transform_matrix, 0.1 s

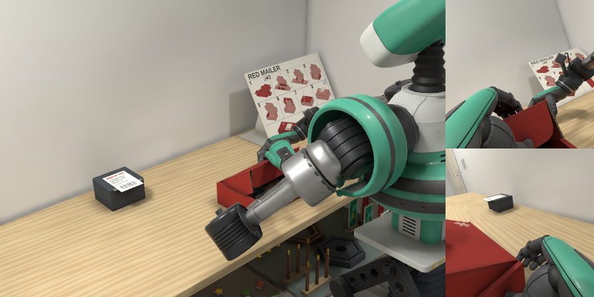R 600 -64 869, -34 59 -73, 80 59 10, 48, tips 15 15 124, 21 78 126, 4 78 126, -12 79 122, -27 81 109. L 483 -15 949, 55 -45 -70, -78 2 -63, 40, tips 15 -20 124, 21 -75 125, 4 -75 125, -12 -81 122, -27 -73 109. Base. Camera -586 912 1644, 76 -50 -42, -56 -83 -3
right matrix: -0.493 0.800 -0.342 0.600 0.548 0.590 0.592 -0.064 0.676 0.104 -0.730 0.869; gripper: 0.048; thumb: 0.015 0.015 0.124; index: 0.021 0.078 0.126; middle: 0.004 0.078 0.126; ring: -0.012 0.079 0.122; little: -0.027 0.081 0.109
left matrix: -0.296 -0.778 0.553 0.483 -0.892 0.018 -0.452 -0.015 0.342 -0.627 -0.699 0.949; gripper: 0.040; thumb: 0.015 -0.020 0.124; index: 0.021 -0.075 0.125; middle: 0.004 -0.075 0.125; ring: -0.012 -0.081 0.122; little: -0.027 -0.073 0.109
base: 0.000 0.000 0.000

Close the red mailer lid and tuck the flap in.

right matrix: -0.492 0.801 -0.342 0.601 0.549 0.590 0.592 -0.064 0.676 0.104 -0.730 0.868
left matrix: -0.287 -0.795 0.535 0.477 -0.892 0.018 -0.452 -0.016 0.350 -0.607 -0.714 0.936; gripper: 0.025; thumb: 0.014 -0.025 0.123; index: 0.021 -0.072 0.125; middle: 0.004 -0.072 0.125; ring: -0.012 -0.080 0.122; little: -0.027 -0.072 0.109
